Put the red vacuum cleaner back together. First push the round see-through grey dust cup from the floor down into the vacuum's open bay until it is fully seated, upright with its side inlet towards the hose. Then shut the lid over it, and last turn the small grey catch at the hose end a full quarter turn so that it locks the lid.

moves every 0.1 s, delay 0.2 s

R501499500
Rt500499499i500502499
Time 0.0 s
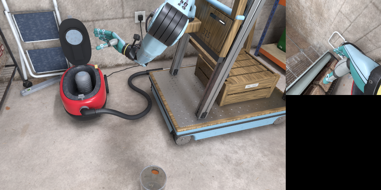C540 R441603480404490475479470593096t515488623i521606624m504606625r487607622l472604602e517554403

Rt500492497i500509496m500505498r500503499
Rt498485492i500517490m500513492r500510495l499505497
Rt499480487i500521485m500518487r500513492l499511492
Rt499484487i500514488m500518486r500519485l498518484
Ri500510490l499513488
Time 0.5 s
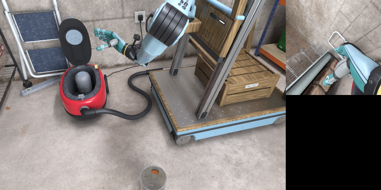C540 R442603480404490475479470593096t515481620i521612622m504612623r487610620l472605602e517554403

Rt501496495m500506495r500510492
Rr500504497l499504495
Rt501500500i500499501m500500501r500501500l500501498
R500505498501500497500t501504504i500495504m500496504r500496504l501499501
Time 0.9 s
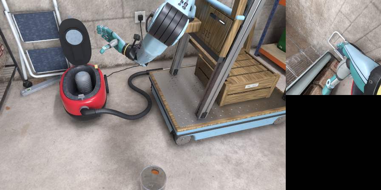C540 R442603480404490475479470593096t514464607i521629608m504629609r487629606l470622587e517554403

R499515494503499491500t500504503i500496503m500499501
R498527489505498484500t500513508i500491505m500495501
R499537484507497478500t500501502i500499501m500498502
R501544481508495474500t500502502i500497502m500498502
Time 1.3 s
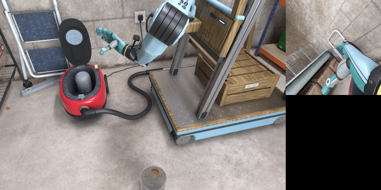C540 R441606479403496474477470592096t515468610i521626611m504628611r487627609l471620589e517554403

R503548478510494472500t500509505i500494503m500496502
R505550476511493471500t500499499i500500499m500499500
R508552474511491470500t500495497i500504498m500501500e503488500
R511552472511489470500i500506497e502490501
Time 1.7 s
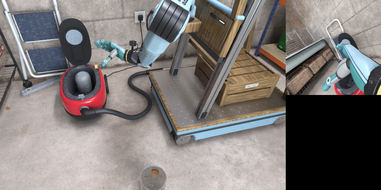C540 R442622472408526471463469588096t515476615i521619615m504623613r487626609l471620589e517551403

R515552471512487470500e502489500
R518551469512486470500e499487502
R520550468512484470500e497488503
R523548466511482471500e496488503
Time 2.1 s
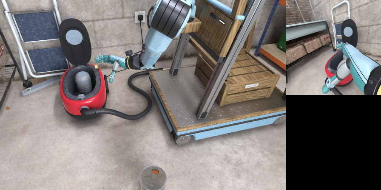C540 R446641463426559466443473578096t515468611i521625612m504625613r487626609l471620589e518548403

R527546465510480472500e495490503
R530544464510477472500e493491504
R532541462509475473500
R534538461508473474500
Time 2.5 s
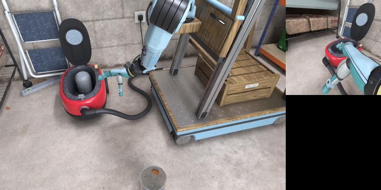C540 R455659451457583464422486561096t515468611i521625611m504625613r487626609l471621589e517545404

R536535461507472476500
R537532460506470478500
R538528460505469479500e488494505
R539524459503467481500
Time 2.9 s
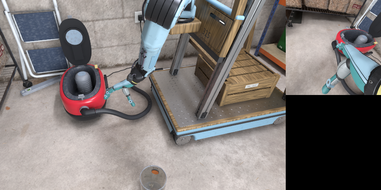C540 R468672439494594466406506533096t515468611i521625611m504625613r487626609l471621589e514542405

R539520459502466482500
R538517459500464484500
R538514459498463486500e486497505
R537511460496463488500e489502504
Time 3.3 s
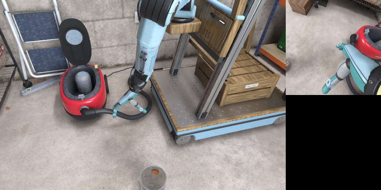C540 R483681426526593474404526498096t515468611i521625611m504625613r487626609l471621589e510540406

R536508461495463490500
R534505462493463492500
R531503463492463495500e498504500
R529502464490463497500e501505498
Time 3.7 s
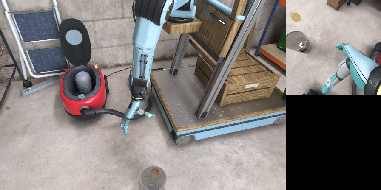C540 R496685413547587487418538458096t515468611i521625611m504625613r487626609l471621589e506540408

R527500464489463499500e505508497
R524500466488464500500e506507496
R522499467487464502500e507509496
R519499468486465504500e512511494
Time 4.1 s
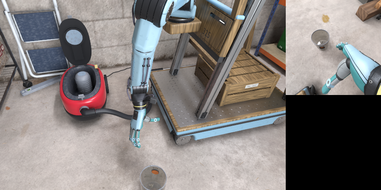C540 R506686402553585500445534424096t515468611i521625611m504625613r487626609l471621589e506542407

R517499468485466506500
R514499469484467507500
R512500470484468508500
R509501471483470510500
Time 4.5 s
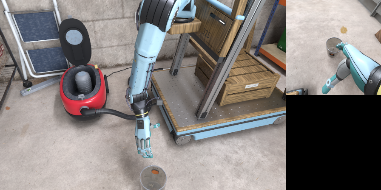C540 R513686392548588507479519404096t515468611i521625611m504625613r487626609l471621589e510545406

R507502472483471512500e518514493
R504503472483472513500e518516493
R502504473483473514500e518516493
R500505473483474515500
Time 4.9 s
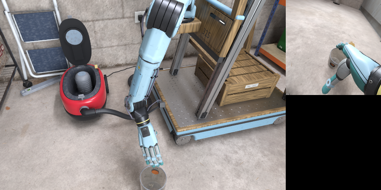C540 R515687382535593504513499401096t515468611i521625611m504625613r487626609l471621589e515548404

R498507473482475515500
R496508474483476516500
R494509475483477517500
R494509476484479517500
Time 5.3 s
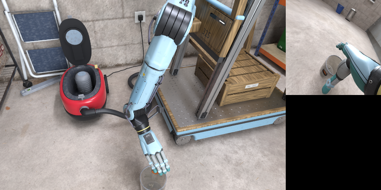C540 R515689373520598493543485411096t515468611i521625611m504625613r487626609l471621589e521554402

R493510478485481517500e514520497
R493509480487484515500e512518498
R493508484489487513500e512517498
R495505489493491509500e507511499
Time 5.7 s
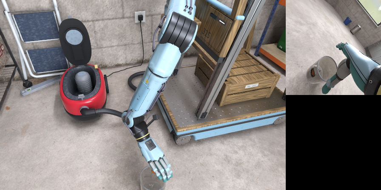C540 R512693364505597478566480428096t515468611i521625611m504625613r487626609l471621589e524560401

hold
R499499497498498502500
hold
hold
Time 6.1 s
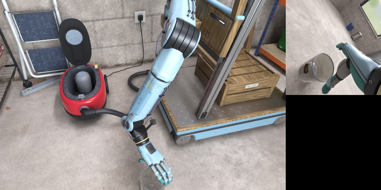C540 R510695360499596471575482436096t515468611i521625611m504625613r487626609l471621589e527564401

hold
hold
hold
R500498501
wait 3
R501511499t500502502i500498502m500498502r500496502l501498503
R501523498t500503502i500499500m500499500r500496503
R501535498t500508505i500495503m500497501
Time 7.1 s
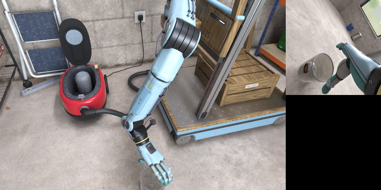C540 R510695360499595470575481437096t515468611i521625611m504625613r487626609l471621589e527564401

R500538498t501500500i500498501m500498501r500499501
R500537500t500501501i500501500m500501500
R501531500t500508504i500496502m500498501e499533505
R501520500t500517508i500491504m500495502r500496503l500497503e501521504
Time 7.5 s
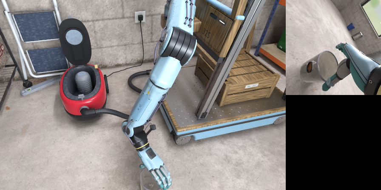C540 R511704359499596470575482437096t515473615i521621614m504623614r487622612l472618591e525573401

Rt501510505i500494503m500496502
Rt501504502r500496503l500497503
Rt502504502i500495503m500499501
Ri500493503m500498501r500498501l500499501
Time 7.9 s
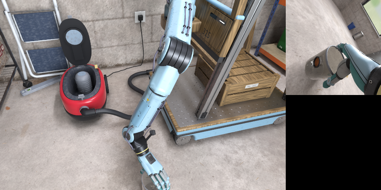C540 R511712359499595470575481437096t514479618i521620614m504619616r488619614l472616593e525581403

Rt502505502i500492504m500498502r500498501l500498502
Rt502506502m500498502r500497502l500497502
Rt502507502i499492504m500497501
Rt502507503i499490505m500497501r500498501l500498501
Rt502508503i500489505m500496501
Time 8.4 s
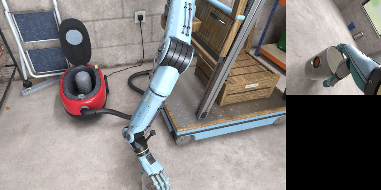C540 R511712359499595470575481437096t514482619i521619615m504618618r488615617l472612597e525581403

Rt503509503i500488506m500496502r500499501l500499501
R500501502t504510503i500488506m500496502r500499501
R500491502t504511503i499487506m500495502r500498501l500499501
R500479502t503511504i499485506m500494502r500498501l500498501
R500470501
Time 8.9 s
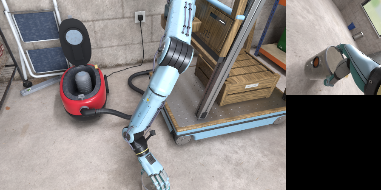C540 R511712359499595470575481437096t514486620i521618617m504615619r488614618l472610598e525581403

R501467499t499514504i500485506r500498501l500499501
R500477500
R500487500t499517504i500484506m500495502
hold
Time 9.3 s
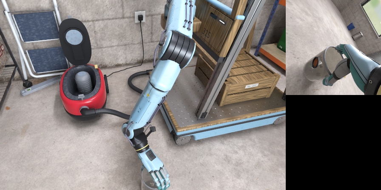C540 R511704359499595470575481437096t516485620i521616618m504613620r488612619l472609599e526573402

Rt499518504i499482506m500494502
hold
Rt499520504i499481506m500493501
R500491500
R500478500500501500500t499522504i499480506m500492501
